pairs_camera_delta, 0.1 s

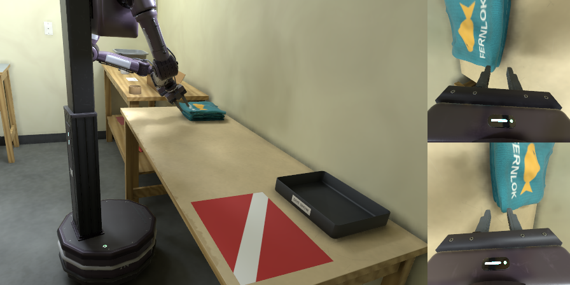R -168 -200 1768, 43 70 57, 78 -61 15, 36. L -235 -256 1896, 47 72 51, -78 61 -15, 36. Base. Camera 1346, 9 -93 -36

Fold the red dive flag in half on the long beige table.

R: position x=-13 y=-13 z=-12 rotation rx=-0.6 ry=-0.5 rz=+1.2 | L: position x=-13 y=-13 z=-13 rotation rx=-0.6 ry=-0.6 rz=+1.4 | base forward=+0 left=+0 turn_left=+0.0
